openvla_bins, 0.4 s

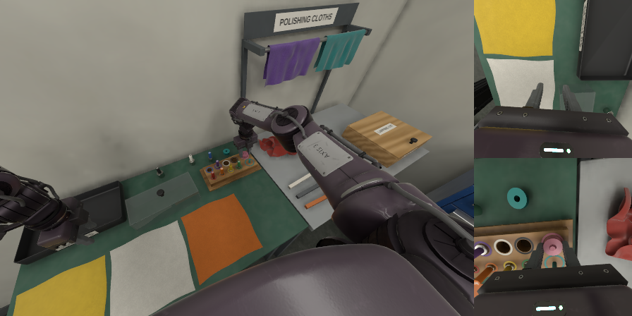R 41 -24 854, 0 66 75, 88 -36 31, 37. L -439 224 483, 0 66 75, -39 -69 60, 39. Base. Camera 684, 0 -66 -75

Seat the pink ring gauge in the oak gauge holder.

128 128 129 128 128 128 116 128 128 128 128 128 128 90 128 128 128
